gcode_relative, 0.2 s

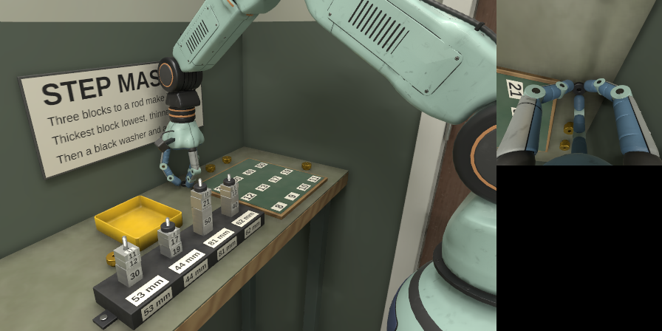R 578 -47 4, 1 3 -100, 97 -26 1, 19, tips 0 -18 146, 15 9 146, -15 9 146. Base. Camera 12 482 354, 54 -75 -38, -82 -58 -1

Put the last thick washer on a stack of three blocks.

G91 G1 X-1.2 Y17.7 Z-0.2 A0.0 B0.0 C0.0 S15.1
M100 (index) -1.3 0.1 -0.3
M100 (middle) 1.3 -0.9 -0.3
